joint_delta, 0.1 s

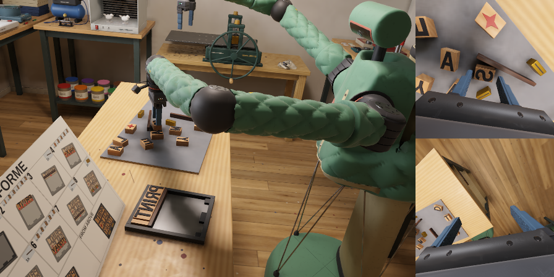R joints 123 52 -110 76 -72 101 -145, 857 -500 300, 0 0 -100, -22 -98 0, 110. L joints 103 32 -102 95 100 -83 90, 820 82 48, 0 0 -100, 48 -88 0, 55. Torso joints 528. Base. Camera 456 1272 652, 11 -87 -48, -98 -17 8

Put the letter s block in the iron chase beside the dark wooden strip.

L496500499500496503500500 B500500500
